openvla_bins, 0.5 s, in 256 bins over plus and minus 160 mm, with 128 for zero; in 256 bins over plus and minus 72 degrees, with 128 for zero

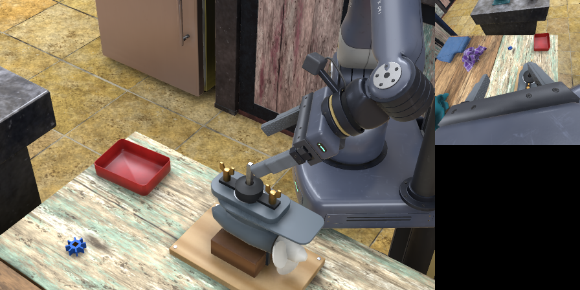R 73 5 983, -77 35 54, 21 -65 73, 86. Camera 1790, 0 -76 -65

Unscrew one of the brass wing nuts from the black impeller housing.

112 123 157 110 156 117 167
